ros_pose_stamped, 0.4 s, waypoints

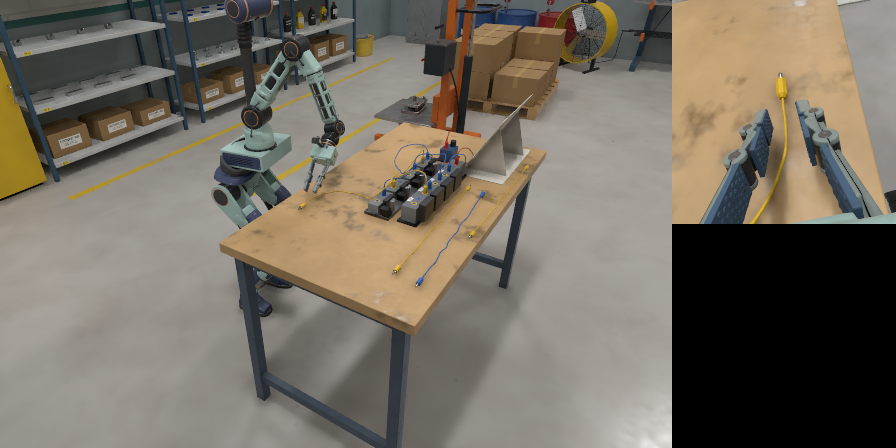R 394 -217 52, -1 -82 -58, -100 0 1, 29. Base. Camera 1190 -1734 944, -35 77 -53, 92 40 -2
pose: {position: {x: 0.3945, y: -0.2165, z: 0.0516}, orientation: {x: 0.630, y: -0.627, z: 0.320, w: 0.329}}
gripper: {position: 0.0290}
base: {forward: 0.0000, left: 0.0000, turn_left: 0.000}

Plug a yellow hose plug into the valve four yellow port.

pose: {position: {x: 0.3954, y: -0.2396, z: 0.0502}, orientation: {x: 0.616, y: -0.638, z: 0.318, w: 0.336}}
gripper: {position: 0.0240}
